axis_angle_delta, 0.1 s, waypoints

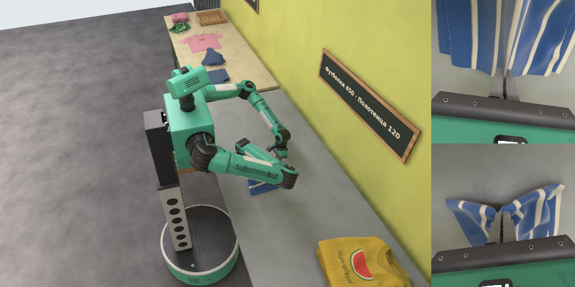R 352 -9 891, 9 0 -100, -10 100 -1, 2. L 563 16 873, -9 -1 -100, -11 99 0, 3. Base. Camera -40 -1236 2297, 13 73 -68, 97 -23 -6

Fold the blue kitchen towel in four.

right position: 0.0 0.0 0.5; rotation: -0.59 -0.77 0.24 0.3; gripper: 0.1
left position: 0.0 -0.1 0.6; rotation: 0.23 0.81 0.53 0.4; gripper: 0.5
base: 0.0 0.0 0.0
